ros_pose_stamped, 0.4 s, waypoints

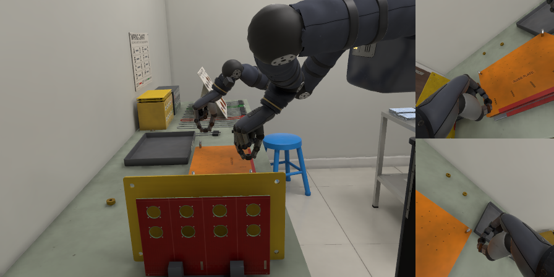R 533 -293 139, -1 0 -100, 100 -1 -1, 4, tips 16 33 124, 16 59 125, 7 45 63, -10 43 56, -22 41 51. L 412 1 139, 0 0 -100, -100 -9 0, 4, tips 16 -34 124, 16 -60 125, 7 -45 63, -10 -43 56, -22 -41 51. Base. Camera 502 858 448, 2 -96 -29, -100 -1 -5
right_pose: {position: {x: 0.5330, y: -0.2932, z: 0.1393}, orientation: {x: -0.711, y: -0.703, z: 0.003, w: 0.000}}
right_gripper: {position: 0.0042}
right_thumb: {thumb_x: 0.0164, thumb_y: 0.0329, thumb_z: 0.1237}
right_index: {index_x: 0.0163, index_y: 0.0591, index_z: 0.1253}
right_middle: {middle_x: 0.0066, middle_y: 0.0451, middle_z: 0.0628}
right_ring: {ring_x: -0.0101, ring_y: 0.0432, ring_z: 0.0557}
right_little: {little_x: -0.0218, little_y: 0.0415, little_z: 0.0512}
left_pose: {position: {x: 0.4118, y: 0.0007, z: 0.1392}, orientation: {x: 0.737, y: -0.676, z: 0.000, w: 0.003}}
left_gripper: {position: 0.0036}
left_thumb: {thumb_x: 0.0159, thumb_y: -0.0339, thumb_z: 0.1243}
left_index: {index_x: 0.0162, index_y: -0.0600, index_z: 0.1255}
left_middle: {middle_x: 0.0066, middle_y: -0.0451, middle_z: 0.0630}
left_ring: {ring_x: -0.0100, ring_y: -0.0430, ring_z: 0.0557}
left_little: {little_x: -0.0218, little_y: -0.0413, little_z: 0.0511}
base: {forward: 0.0000, left: 0.0000, turn_left: 0.000}

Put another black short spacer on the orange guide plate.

right_pose: {position: {x: 0.5324, y: -0.2950, z: 0.1391}, orientation: {x: -0.713, y: -0.702, z: 0.001, w: 0.001}}
right_gripper: {position: 0.0000}
right_thumb: {thumb_x: 0.0173, thumb_y: 0.0490, thumb_z: 0.1181}
right_index: {index_x: 0.0180, index_y: 0.0438, index_z: 0.1193}
right_middle: {middle_x: 0.0066, middle_y: 0.0446, middle_z: 0.0630}
right_ring: {ring_x: -0.0104, ring_y: 0.0426, ring_z: 0.0559}
right_little: {little_x: -0.0213, little_y: 0.0413, little_z: 0.0515}
left_pose: {position: {x: 0.4116, y: -0.0002, z: 0.1390}, orientation: {x: 0.737, y: -0.676, z: -0.001, w: 0.000}}
left_gripper: {position: 0.0000}
left_thumb: {thumb_x: 0.0169, thumb_y: -0.0516, thumb_z: 0.1181}
left_index: {index_x: 0.0188, index_y: -0.0423, index_z: 0.1186}
left_middle: {middle_x: 0.0066, middle_y: -0.0445, middle_z: 0.0632}
left_ring: {ring_x: -0.0101, ring_y: -0.0433, ring_z: 0.0555}
left_little: {little_x: -0.0212, little_y: -0.0408, little_z: 0.0515}
base: {forward: 0.0000, left: 0.0000, turn_left: 0.082}
